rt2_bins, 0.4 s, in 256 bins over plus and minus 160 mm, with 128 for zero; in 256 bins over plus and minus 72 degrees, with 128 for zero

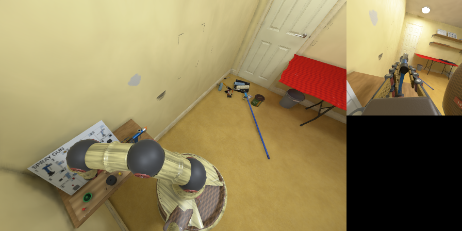R 493 33 149, -8 -100 -1, -96 7 28, 24. Base. Camera 23 138 958, 37 -47 -80, -78 -62 1

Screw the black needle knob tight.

0 128 128 128 127 105 128 229 128 128 128
